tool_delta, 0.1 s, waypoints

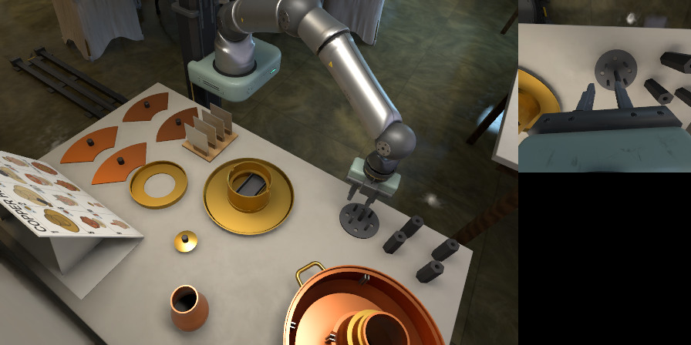R 303 664 433, -1 100 1, 88 1 -47, 36. Base. Camera 1456, 5 79 61, 100 -6 0

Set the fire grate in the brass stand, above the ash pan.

R500524505499500499500 B499500500
